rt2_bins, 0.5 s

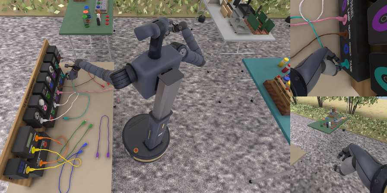R 405 -400 1116, 19 50 -85, 94 -34 0, 13, tips 15 27 124, 16 67 126, 6 43 74, -10 40 66, -22 39 60. L 687 432 855, 79 40 -47, 60 -35 71, 0, tips 13 -41 123, 16 -58 125, 6 -43 70, -10 -41 62, -22 -40 56. Base. Camera -515 529 2057, 43 -37 -82, -59 -80 6

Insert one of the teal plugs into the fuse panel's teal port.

0 128 128 128 128 128 128 221 128 128 128 128 128 128 128 128 128 128 128 128 128 128 128 120 114 120 128 128 128 232 128 141 130 127 117 130 128 128 130 128 129 131 129 129 130 128 128 128
